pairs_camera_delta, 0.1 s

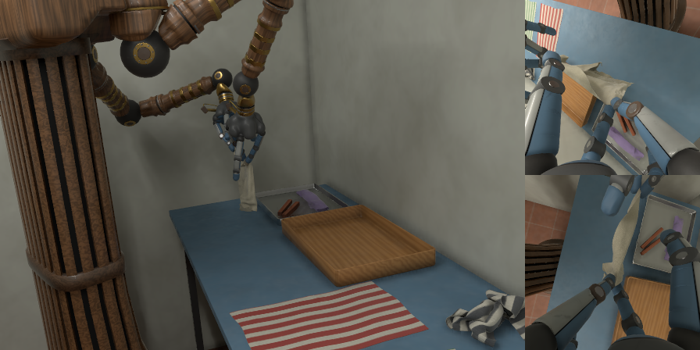R -60 -64 1859, -3 78 62, 97 16 -16, 0, tips 0 -5 181, 116 0 177, -3 12 184, -116 0 177. L -104 -111 2049, 19 95 -24, -97 23 12, 0, tips 0 9 182, 123 0 175, 0 -7 182, -116 0 177. Base. Camera 725, -8 -96 -26

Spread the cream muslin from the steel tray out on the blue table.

R: thumb thumb_x=+0 thumb_y=+22 thumb_z=-13 index index_x=+0 index_y=+0 index_z=+0 middle middle_x=+3 middle_y=-34 middle_z=-21 ring ring_x=+0 ring_y=+0 ring_z=+0 | L: grip=+1 thumb thumb_x=+0 thumb_y=-24 thumb_z=-15 index index_x=+7 index_y=+0 index_z=-5 middle middle_x=+0 middle_y=+31 middle_z=-19 ring ring_x=+0 ring_y=+0 ring_z=+0 | base forward=+0 left=+0 turn_left=+0.0
